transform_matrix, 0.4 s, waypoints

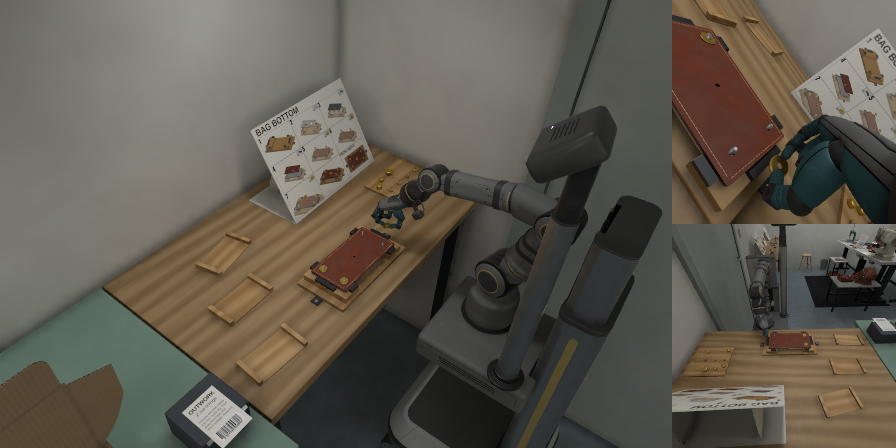R 375 58 69, 1 -1 -100, 97 22 0, 8, tips 14 24 91, 15 52 92, 6 37 55. Base. Camera -179 1008 1006, 46 -60 -65, -79 -62 1
matrix: -0.223 0.975 0.006 0.375 0.975 0.224 -0.008 0.058 -0.009 0.005 -1.000 0.069; gripper: 0.008; thumb: 0.014 0.024 0.091; index: 0.015 0.052 0.092; middle: 0.006 0.037 0.055
base: 0.000 0.000 0.000

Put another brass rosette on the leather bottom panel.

matrix: -0.319 0.948 0.002 0.358 0.948 0.319 -0.002 0.101 -0.002 0.001 -1.000 0.068; gripper: 0.000; thumb: 0.014 0.027 0.089; index: 0.015 0.049 0.090
